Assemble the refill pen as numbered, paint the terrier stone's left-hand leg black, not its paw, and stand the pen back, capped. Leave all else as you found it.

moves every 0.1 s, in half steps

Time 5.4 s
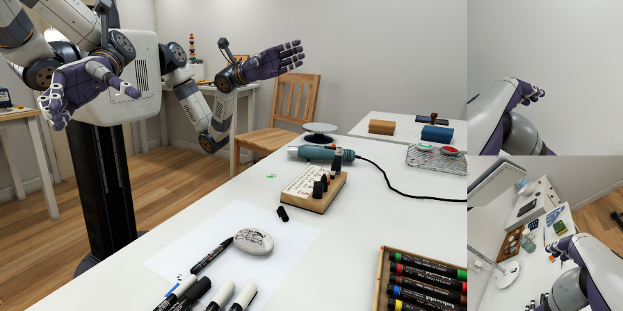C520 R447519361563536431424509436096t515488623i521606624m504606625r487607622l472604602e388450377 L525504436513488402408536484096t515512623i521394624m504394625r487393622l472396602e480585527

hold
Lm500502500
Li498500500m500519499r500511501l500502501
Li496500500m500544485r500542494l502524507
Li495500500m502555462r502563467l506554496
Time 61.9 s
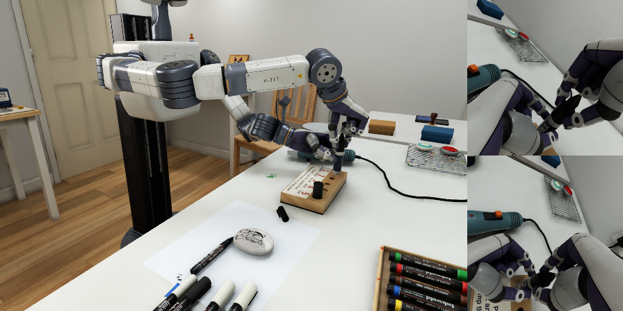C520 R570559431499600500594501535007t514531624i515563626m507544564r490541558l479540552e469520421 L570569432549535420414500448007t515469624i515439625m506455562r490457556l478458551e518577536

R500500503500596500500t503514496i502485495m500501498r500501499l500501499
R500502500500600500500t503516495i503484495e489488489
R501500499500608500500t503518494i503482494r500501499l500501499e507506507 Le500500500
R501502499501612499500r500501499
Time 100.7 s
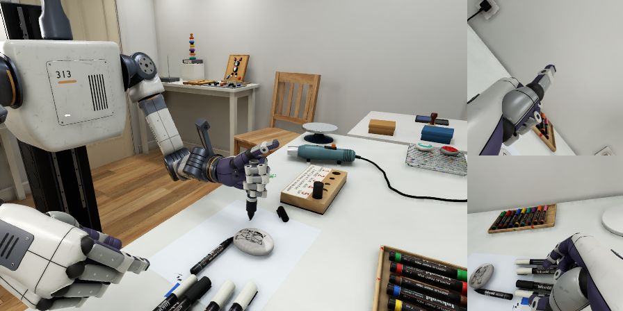C520 R467559322548564559578500437027t515518624i515576625m506543574r490540566l478539560e342529322 L510556367510491401401511489000t566406580i522459559m505459562r488465553l472461559e453595483

L501500499i500499499
L503492500e513496502
L501490501i500499499r500498500
L500496500i500497497m500496494r500496495l500499496
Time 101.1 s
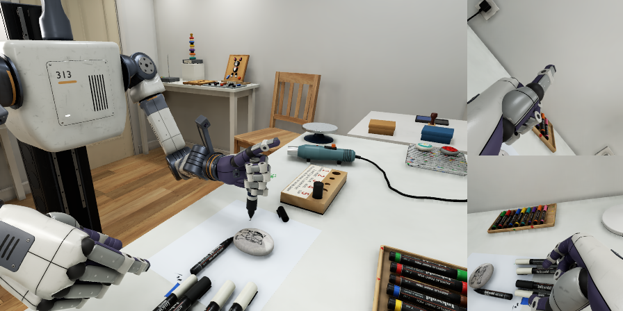C520 R467559322548564559578500437027t515518624i515576625m506543574r490540566l478539560e342530322 L510555367510492401401511489000t566406580i522459560m505459563r488465555l472461561e455594483

L500506500m500497494r500497495
L500514500i500498497m500497495l500499497
L500514500
Li500499500m500499499r500499500l499499500
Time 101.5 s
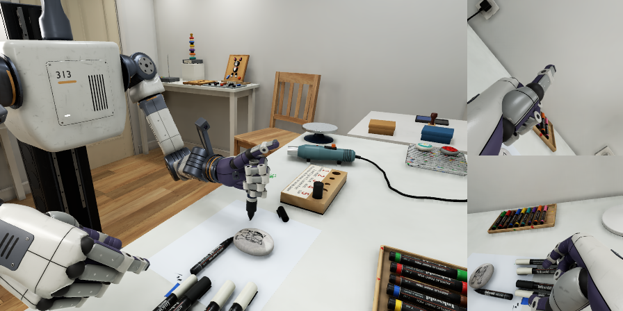C520 R467559322548564559578500437027t515518624i515576625m506543574r490540566l478539560e342529322 L510556367510491401401511489000t566406580i522459559m505459562r488465553l472461559e454595483

L500498500i500499499
L503490500
Li500499499r500498500
Li501497496m500497494r499496495l500499496
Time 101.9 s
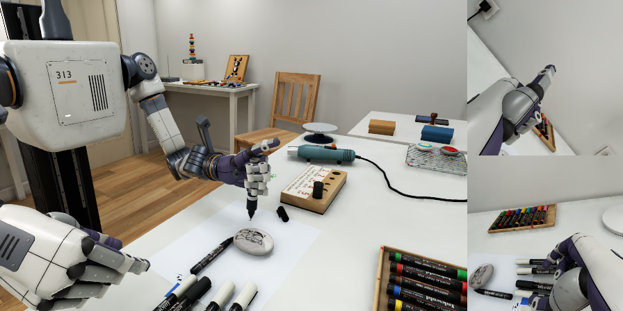C520 R467559322548564559578500437027t515518624i515576625m506543574r490540566l478539560e342530322 L510555367510492401401510489000t566406580i522459560m505459563r488465555l472461561e455594483

L499506501r499497495
L499514501i500498497m500497495l500499497
L500516500r500497497l500499498
L501510499i500499500m500499499r500499500l500499500
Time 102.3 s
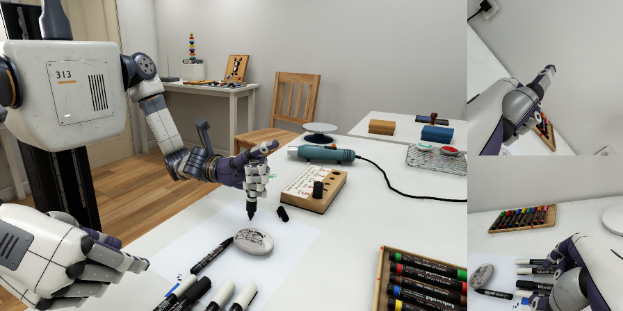C520 R467559322548564559578500437027t515518624i515576625m506543574r490540566l478539560e342529322 L510556368510491401401511489000t566405580i522459559m505459562r488465553l472461559e454595483

L501500499i500499499
L501490499
Li500499499r500498500
Li500497497m500496494r500496495l500499496
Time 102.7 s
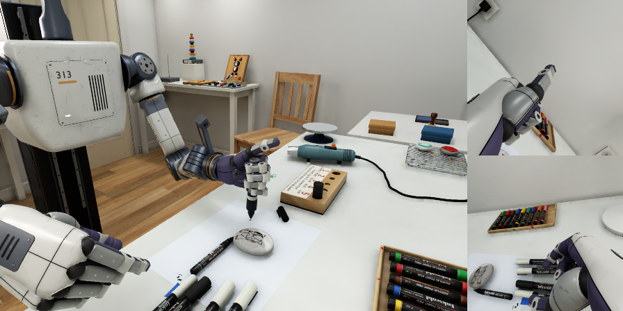C520 R467559322548564559578500437027t515518624i515576625m506543574r490540566l478539560e342530322 L510555367510492401401510489000t566405580i522459560m505459563r488465555l472461561e455595483

L500506500r500497495
L500514500i500498497m500497495l500499497
L500516500e496502504
L500510500i500499500m500499499r500499500l500499500e501500504
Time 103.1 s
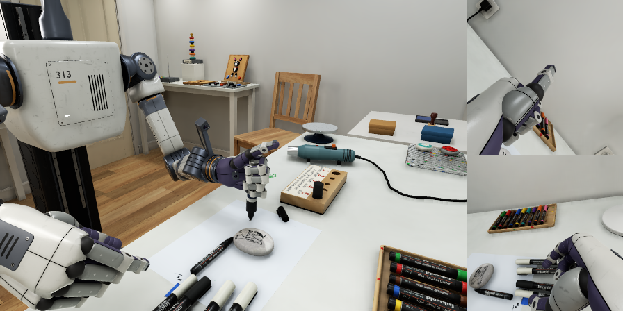C520 R467559322548564559578500437027t515518624i515576625m506543574r490540566l478539560e342529322 L510556367510491401401511489000t566405580i522459559m505459562r488465552l472461559e454595483

L501500501i500499499e507498504
L503490500e506498500
Lr500498500e504498499
Li500497497m500496494r499496495l500499496
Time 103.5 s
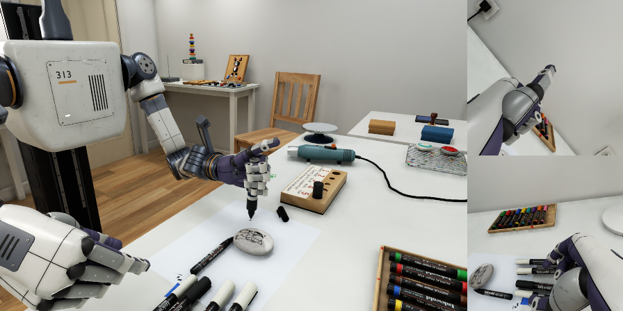C520 R467559322548564559578500437027t515518624i515576625m506543574r490540566l478539560e342529322 L510555367510492401401510489000t566405580i522459560m505459563r488465554l472461561e456594483

L500508500
L499516501i500498497m500497495r500497496l500499497
L500516500
L500508500i500499500m500499499r500499500l500499500
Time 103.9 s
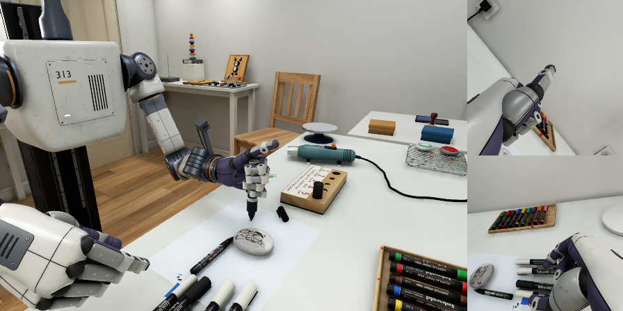C520 R467559322548564559578500437027t515518624i515576625m506543574r490540566l478539560e342529322 L510556368510491401401511489000t566405580i522459559m505459562r488465552l472461559e454595483

L501498499i500499499
L503490500
L500482500i500499499r500498500
L500478500i501497497m500496494r500496495l499499496
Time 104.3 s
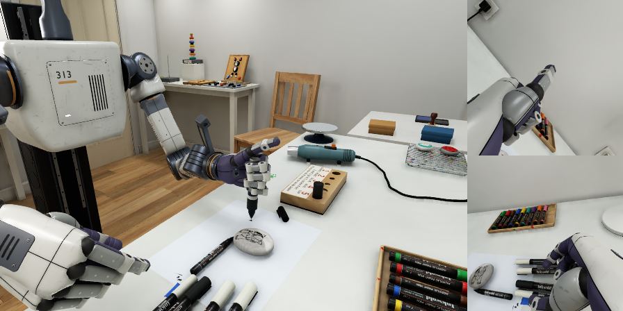C520 R467559322548564559578500437027t515518624i515576625m506543574r490540566l478539560e342530322 L510554367510492401401510489000t566405580i522459560m505459563r488465553l472461561e456594483

L500480500m500497494r500497496
L500490500i500498497m500497495l500499497
Lr499497497
hold
hold
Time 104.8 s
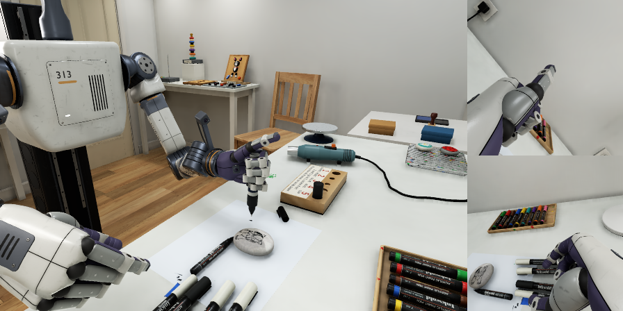C520 R467559322548564559578500437027t515518624i515576625m506543574r490540566l478539560e342529322 L510552367510491401401510489000t566405580i522459559m505459561r488464550l472461559e456594483

Lr500498498
hold
L501500501r500498498
Lr500498498
Lr500498498
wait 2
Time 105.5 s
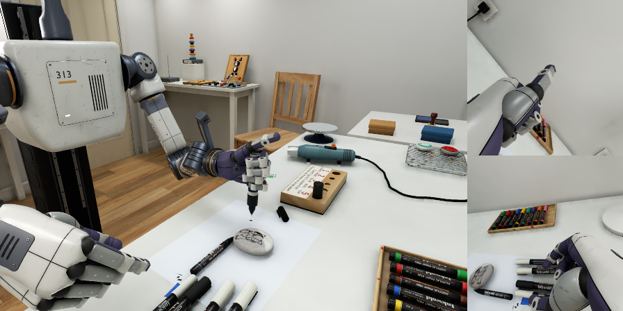C520 R467559322548564559578500437027t515518624i515576625m506543574r490540566l478539560e342529322 L510552368510491401401510489000t566405580i522459559m505459561r488465548l472461559e456594483

R496508524500512500500 L497474477
R491514551500524500500 L493450456
R488516573500532500500 L488446439i500499500m500499499r500499501l499499500e522470437
R488514576500532500500 L484470435r500499502
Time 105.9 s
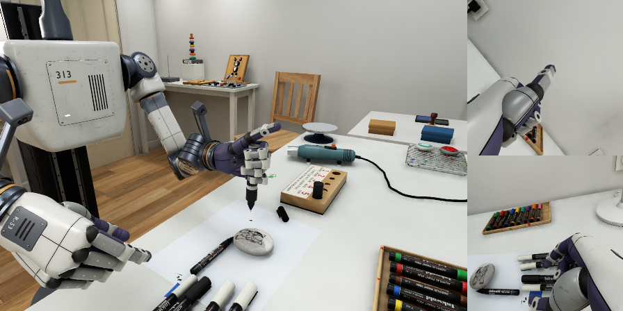C520 R465561331556565552568500426027t515518624i515576625m506543574r490540566l478539560e339528322 L509545360510491401401511489000t566405580i522459560m505460562r488465549l472461560e459591476

R488516576500534500500 L486492438i500498497m500497495r499498498l500499498
R490516575500534500500 L489506443e490486453
R490516578501536499500 L493512462e502488473
R490516578501536499500 L497516480r500498498e509492494
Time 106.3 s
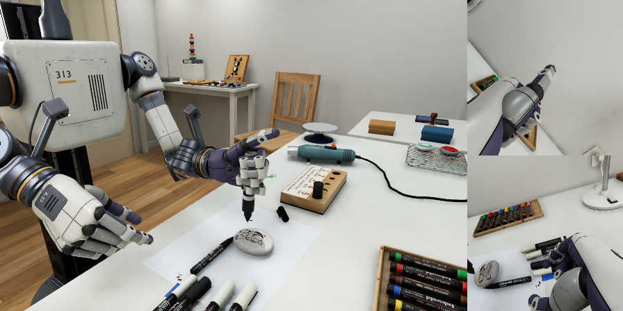C520 R463564345566565538550500413027t515518624i515576625m506543574r490540566l478539560e339532323 L507545350510491401401511489000t566405580i522459559m505460561r488465548l472461560e458588467

R492512561500530497500 L500514497e508498503
R497504531 L500508500
R500502508500506500500
R500500500
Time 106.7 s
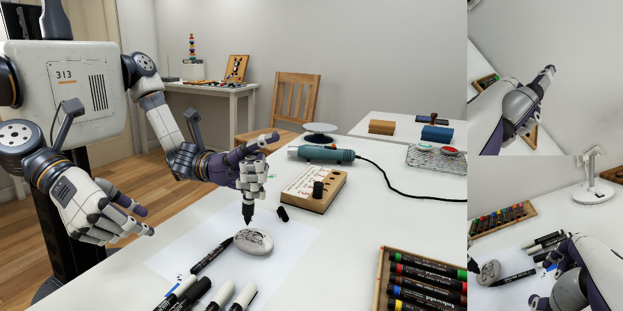C520 R463566350570564531541500409027t515518624i515576625m506543574r490540566l478539560e344537323 L507547350510491401401511489000t566405580i522459559m505460560r488465548l472461560e459588467

hold
L501502499
L504506493e506494497
L507510487e513490496
L507510490e516490499
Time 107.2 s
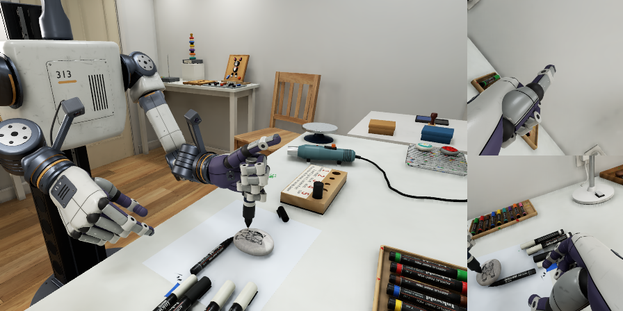C520 R463565350570564531541500409027t515518624i515576625m506543574r490540566l478539560e344537323 L507548349510491401401510489000t566405580i522459559m505460560r488465548l472461560e460587467

L504508496e514494503
L496504501
L491504503
L489504503i500499500m500499500r500499502l500499500
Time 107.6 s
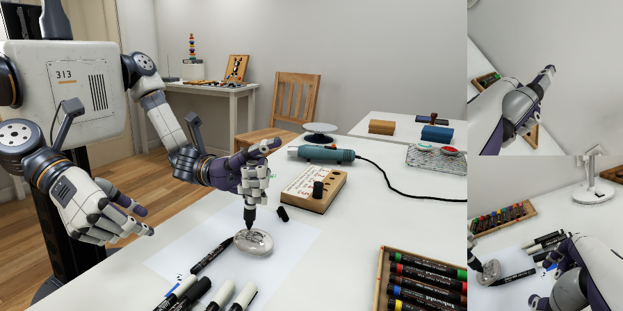C520 R463565350570564531541500409027t515518624i515576625m506543574r490540566l478539560e344537323 L507549349510491401401511489000t566405580i522459559m505460560r488464548l472461560e461586467

L490504501i500498498m500496496r500498499l500499497
L491502503i500499500m500499499r500499501l500499500
L491502506
L493504507i500499499
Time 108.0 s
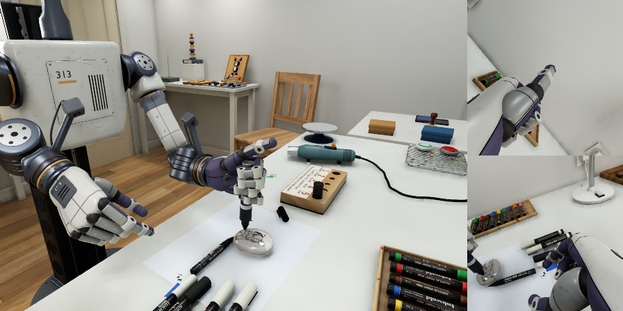C520 R463565350570564531541500409027t515518624i515576625m506543574r490540566l478539560e344537323 L506549349510492401401511489000t566405580i522459560m505460561r488465549l472461561e460587468

L494504508
L497500506i501497496m500496494r500497497l499500496
L503496500
L516492493
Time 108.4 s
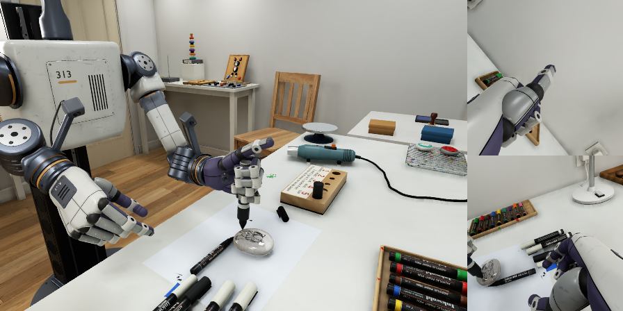C520 R463565350570564531541500409027t515518624i515576625m506543574r490540566l478539560e344537323 L505549350510492401401510489000t566405580i523459559m505460560r488464548l472461560e460588469

L526492489i500498498
L521496490r499498499l500499498
L509502494
L494504503
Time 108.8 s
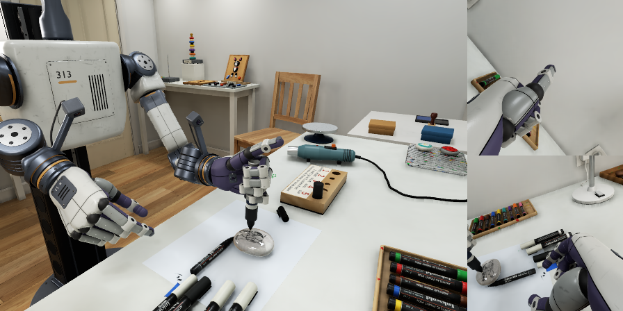C520 R463566350570564531541500409027t515518624i515576625m506543574r490540566l478539560e344537323 L508548349510491401401510489000t566405580i523459559m505460559r488464548l472462559e461586467

L487504507e499506510
L483506511i500499500m500499499r500499502l500499500
L484506510m500499500
L489502508i500498497m500496496r500498498l500499497
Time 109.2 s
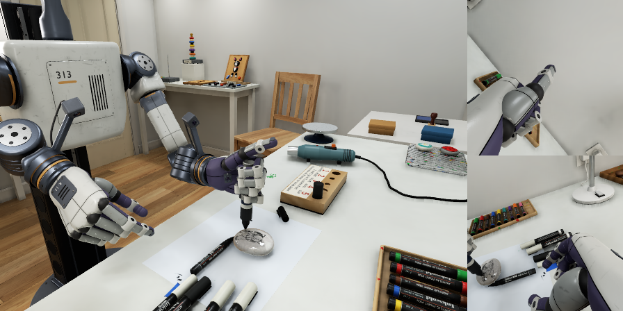C520 R463565350570564531541500409027t515518624i515576625m506543574r490540566l478539560e344537323 L506549350510491401401510489000t566405580i523459560m505461560r488465550l472461561e460587469

L499496501i500499499m500499499r500499501l500499500
L516494493i500499500m500499500
L526492486i500498497m500496495r500498498l500499497
L523498489
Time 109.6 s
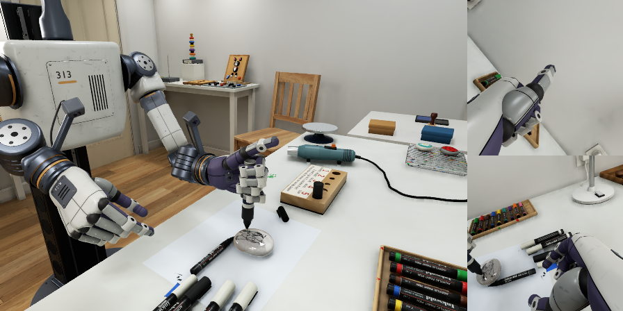C520 R463565350570564531541500409027t515518624i515576625m506543574r490540566l478539560e344537323 L508549350510491401401510489000t566405580i522459560m505460561r488465550l472461561e461587468

L509502494
L496504504
L487504507i500499500m500499500r500499502l500499500
L483506511
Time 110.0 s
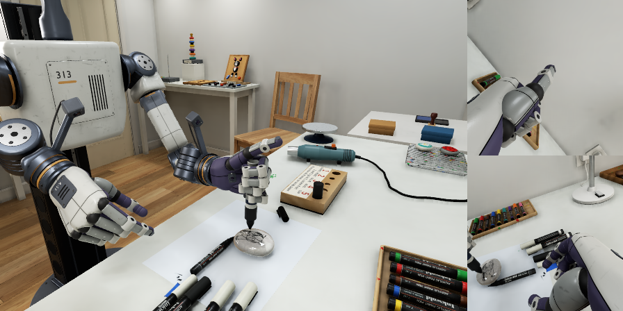C520 R463565350570564531541500409027t515518624i515576625m506543574r490540566l478539560e344537323 L508549350510491401401511489000t566405580i522459559m505461559r488464548l472461560e461587468

L483506511i500498498m500496496r500498498l500499497e496508513
L489502508i500499500m500499500r500499501l500499500
L500496503i500499499m500499499l500499500
L516486493i500499500
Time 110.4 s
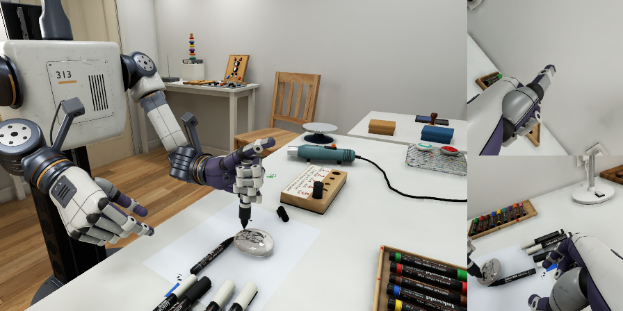C520 R463565350570564531541500409027t515518624i515576625m506543574r490540566l478539560e344537323 L506549351510491401401510489000t566405580i522459560m505461560r488465550l472461561e461588470

L527480490i500498496m500496494r499498497l500500496
L523484492
hold
L503498500r500498498
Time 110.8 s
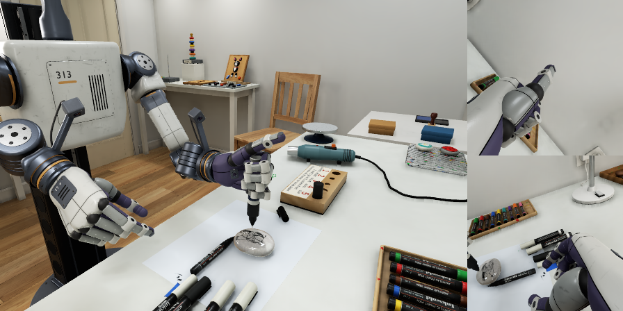C520 R463566350570564531541500409027t515518624i515576625m506543574r490540566l478539560e344537323 L509547350510491401401510489000t566405580i522459559m505461558r488464548l472461559e463585468

hold
hold
L496504493
L489508486
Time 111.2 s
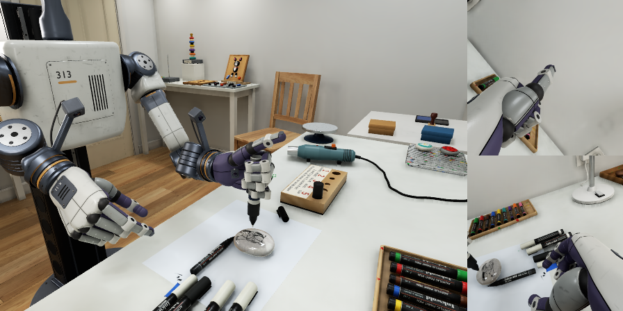C520 R463566350570564531541500409027t515518624i515576625m506543574r490540566l478539560e344537323 L509547349510491401401511489000t566405580i522459559m505461558r488464548l472462559e463585468

L486510483
L490510490
L496506499
L494504503
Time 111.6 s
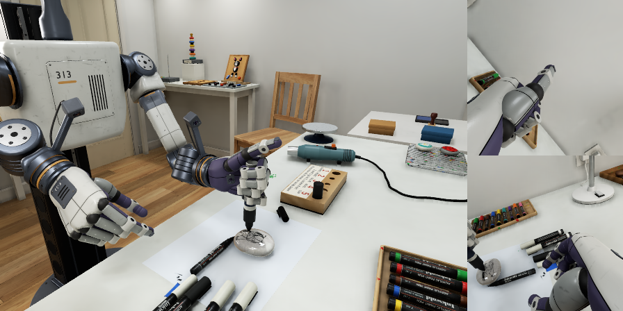C520 R463566350570564531541500409027t515518624i515576625m506543574r490540566l478539560e344537323 L507548347510491401401510489000t566405580i522459559m505461558r488464548l472462559e460586466

L491502503
L489502500
L490502501
L490502504e501502507
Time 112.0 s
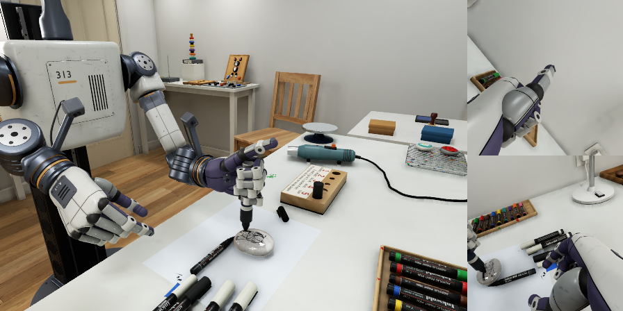C520 R463565350570564531541500409027t515518624i515576625m506543574r490540566l478539560e344537323 L506549348510491401401510489000t566405580i522459559m505461558r488464548l472462559e459587466

L493502507m500496496
L494502508
L496500507
L499498504
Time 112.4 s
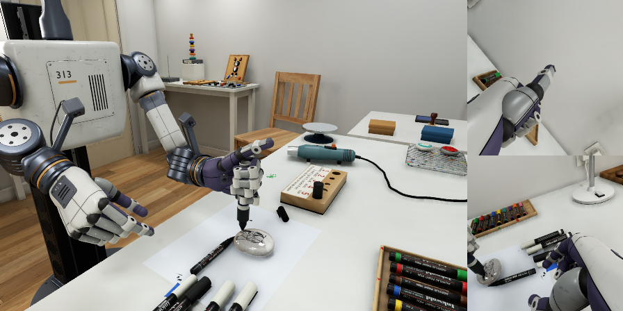C520 R463565350570564531541500409027t515518624i515576625m506543574r490540566l478539560e344537323 L504549349510491401401510489000t566405580i522459559m505461558r488464548l472462559e460587468

L509494497
L521492490
L524494487
L514500492
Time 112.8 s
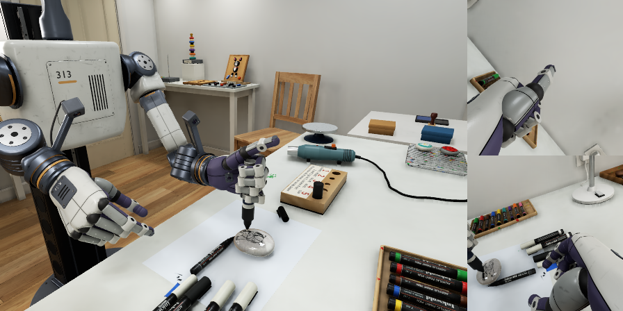C520 R463566350570564531541500409027t515518624i515576625m506543574r490540566l478539560e344537323 L507548348510491401401511489000t566405580i522459559m505461557r488464548l472462559e461586466

L501506499
L494504503
L491502503
L491502503
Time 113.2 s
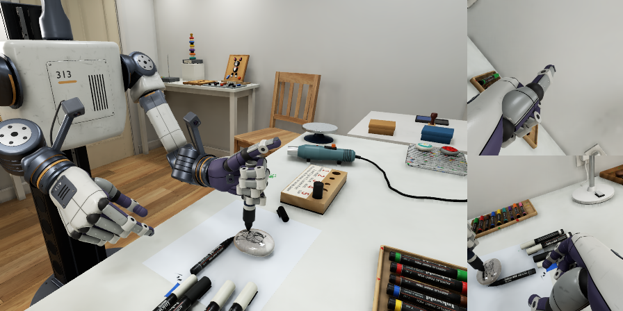C520 R463565350570564531541500409027t515518624i515576625m506543574r490540566l478539560e344537323 L507548348510491401401510489000t566405580i522459559m505461557r488464548l472462559e460586466

L490502504
L490502504
L491502506
L493504507
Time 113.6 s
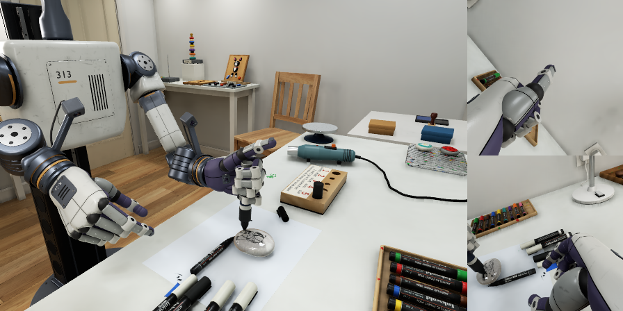C520 R463565350570564531541500409027t515518624i515576625m506543574r490540566l478539560e344537323 L505549349510491401401510489000t566405580i522459559m505461557r488464548l472462559e459587467

L496502507
L499496504
L509492497e513492499
L520492489e518484490
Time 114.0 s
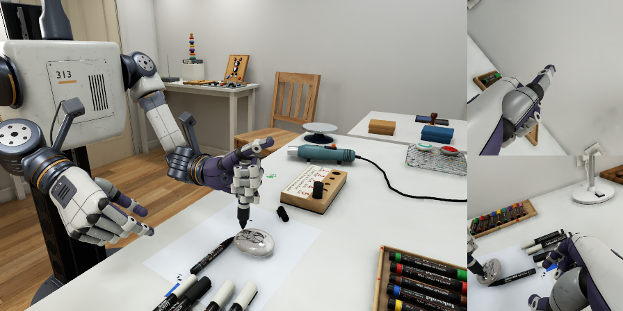C520 R463565350570564531541500409027t515518624i515576625m506543574r490540566l478539560e344537323 L505549349510491401401510489000t566405580i522459559m505461557r488464548l472462559e460587468

L524496487
L516500490
L503504497
L493504501
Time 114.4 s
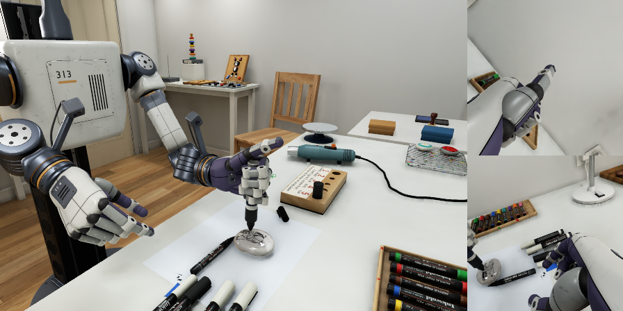C520 R463566350570564531541500409027t515518624i515576625m506543574r490540566l478539560e344537323 L508548348510491401401510489000t566405580i522459559m505461557r488464548l472462559e461585466

L490502504
L490502504
L490502504
L491502506
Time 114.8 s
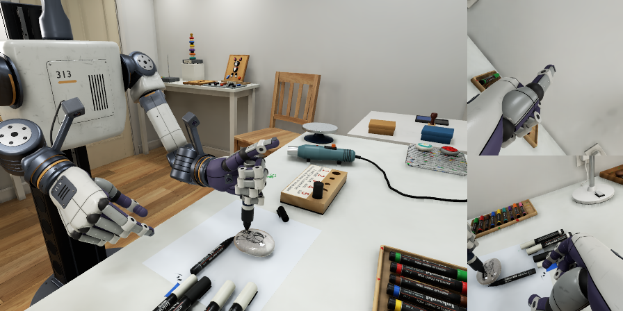C520 R463566350570564531541500409027t515518624i515576625m506543574r490540566l478539560e344537323 L506549348510491401401510489000t566405580i522459559m505461557r488464548l472462559e460586467

L491502506
L493504507
L494502506
L499496504
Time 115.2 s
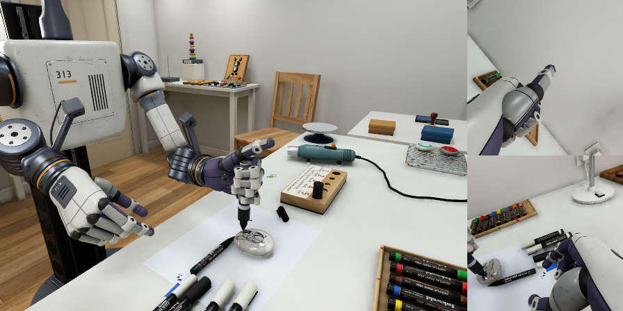C520 R463565350570564531541500409027t515518624i515576625m506543574r490540566l478539560e344537323 L505549349510491401401510489000t566405580i522459559m505461557r488464548l472462559e459587468

L509494497
L520492489
L521496487
L513500493
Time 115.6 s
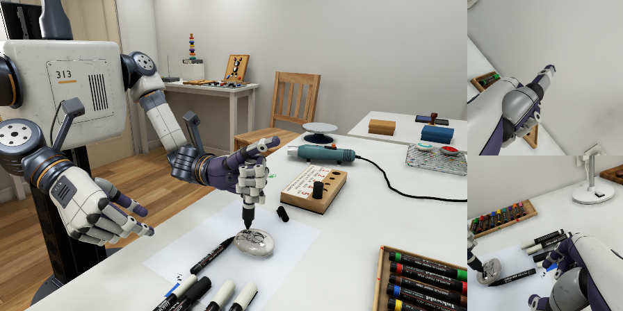C520 R463566350570564531541500409027t515518624i515576625m506543574r490540566l478539560e344537323 L507548348510491401401511489000t566405580i522459559m505461557r488464548l472462559e461586467

L501504501
L493504504
L487504507
L484506510e498508513
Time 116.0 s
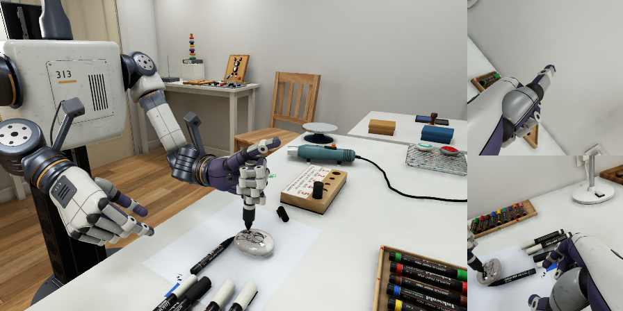C520 R463565350570564531541500409027t515518624i515576625m506543574r490540566l478539560e344537323 L507548348510491401401510489000t566405580i522459559m505461557r488464548l472462559e460587467

L487502510
L493498507
L507490499
L524482496
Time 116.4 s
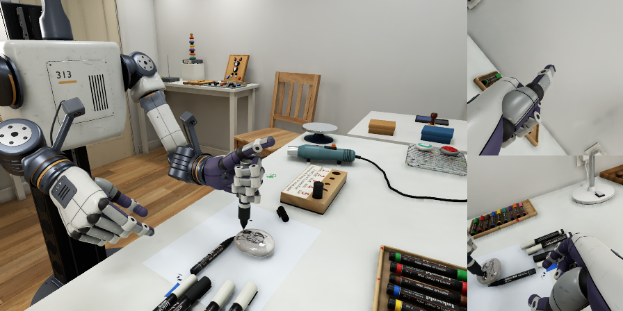C520 R463565350570564531541500409027t515518624i515576625m506543574r490540566l478539560e344537323 L505549350510491401401510489000t566405580i522459559m505461557r488464548l472462559e460587468

L530482493
hold
L507498499
R500500500
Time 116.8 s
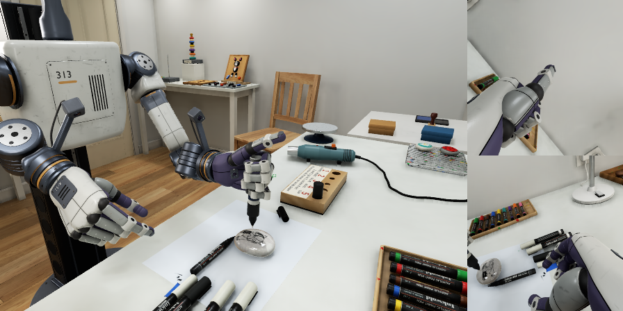C520 R463565350570564531541500409027t515518624i515576625m506543574r490540566l478539560e344537323 L509546349510491401401510489000t566405580i522459559m505461557r488464548l472462559e463585467

hold
L497502500
L487506496
L477512491
L480512491
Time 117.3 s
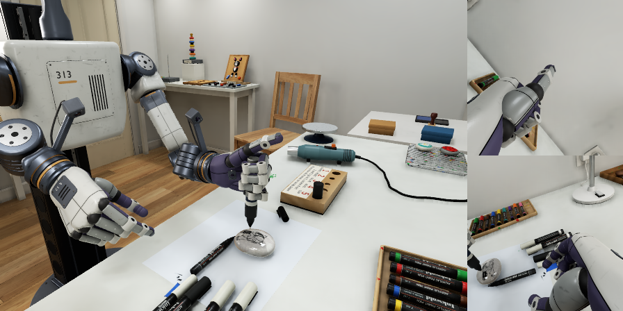C520 R463566350570564531541500409027t515518624i515576625m506543574r490540566l478539560e344537323 L507547348510491401401510489000t566405580i522459559m505461557r488464548l472462559e461586467

L490512496
L497506500
L496504501
L494502503
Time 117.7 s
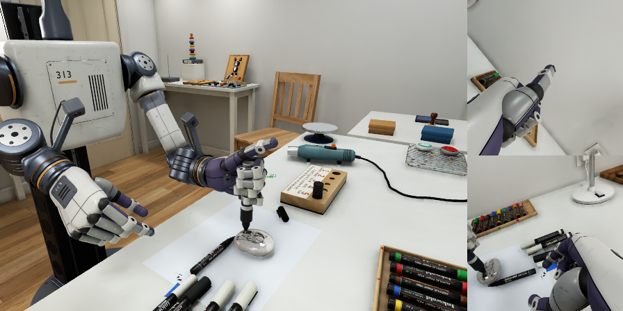C520 R463565350570564531541500409027t515518624i515576625m506543574r490540566l478539560e344537323 L506549348510491401401510489000t566405580i522459559m505461557r488464548l472462559e459587466

L491502506
L493502507
L494502508
L497498506e507498507
